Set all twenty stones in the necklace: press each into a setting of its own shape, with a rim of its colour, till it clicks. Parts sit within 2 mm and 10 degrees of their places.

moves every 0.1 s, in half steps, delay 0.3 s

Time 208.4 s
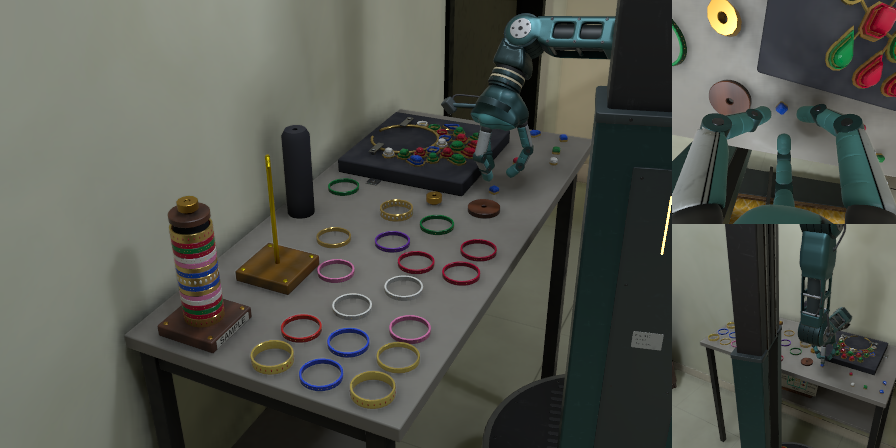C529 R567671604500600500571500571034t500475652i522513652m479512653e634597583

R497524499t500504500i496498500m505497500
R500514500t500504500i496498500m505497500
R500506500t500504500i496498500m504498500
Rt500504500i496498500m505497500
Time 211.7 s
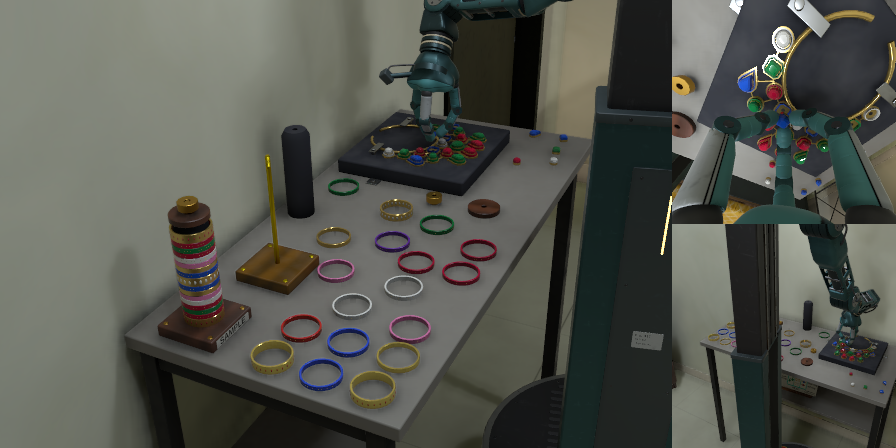C529 R542664636500600500541500591014t500483652i514508652m489507652e597583613

R500512500
hold
hold
Rt500505498i496497498m505496497
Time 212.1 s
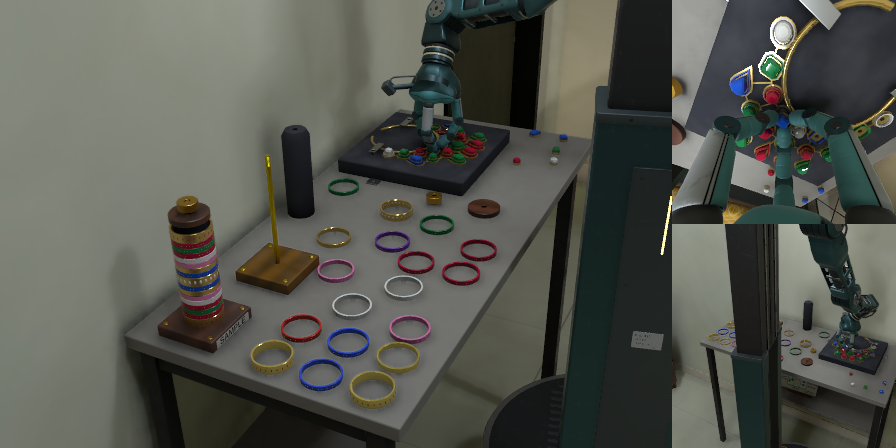C529 R542669636500600500540500591014t500483652i514508652m489507652e595581615

R500502500500498500500t500502499i499499499m502499499
Rt500499500i501500500m499500500
Rt500499500i501501500m499501500
Rt500498500i502501501m498501500
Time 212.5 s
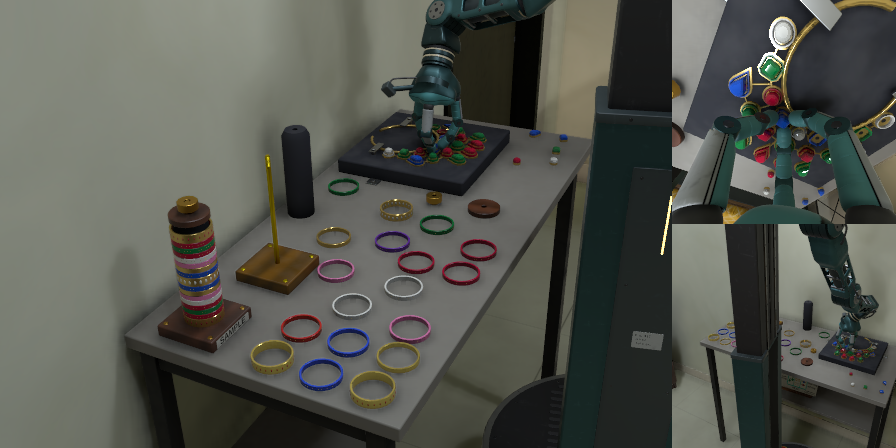C529 R542670636500600501540499591014t500483652i514508651m488507652e595581615

Rt500498500i503502501m498501500
R500496500t500497500i504502501m498501500
R500490500t500499500i505503501
Rm498501500
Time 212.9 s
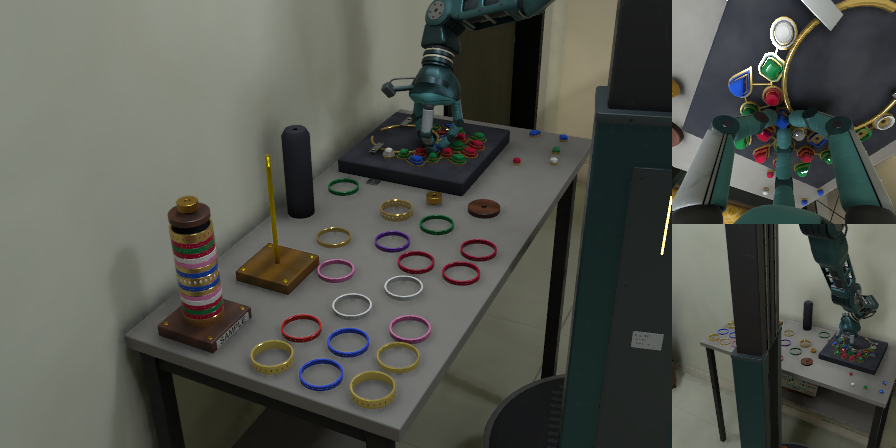C529 R542670636500600501540499592017t500481652i514508651m486508652e595581615

Ri501501500m497502500
Rm497502500
Rt500499500
Ri500500501
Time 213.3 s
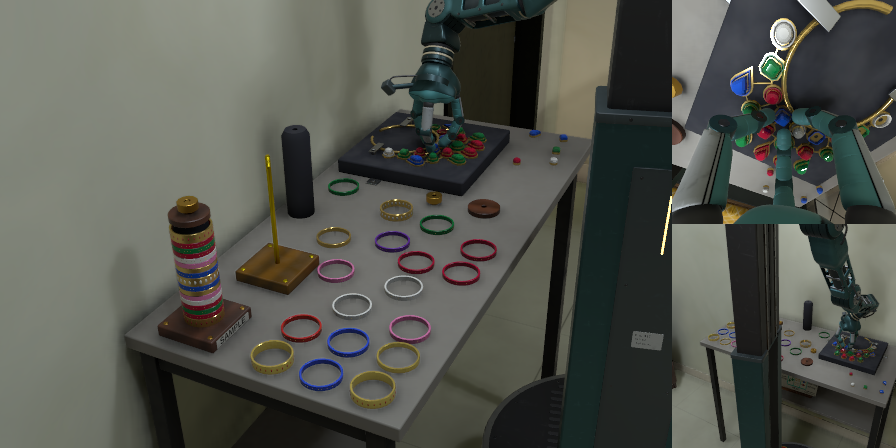C529 R542669636500600501540499592023t500479652i518510652m485509652e595582614

hold
R500498500t500502500i499499500m502499500
R500490500t500504500i496497500m504498500
R500482500t500504500
R498486501t500504500i496498500m504498500
Rt500504500i496497500m504498500
